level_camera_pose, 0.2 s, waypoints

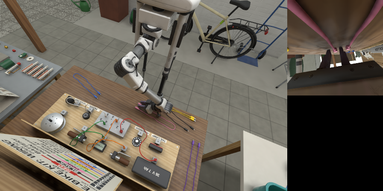R 54 843 492, -70 58 42, -52 0 -86, 27. Base. Camera 1658, 7 83 56, 100 -9 0
R513711373430558542448500414027 B500500500

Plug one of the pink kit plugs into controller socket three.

R513711373430558542449500414027
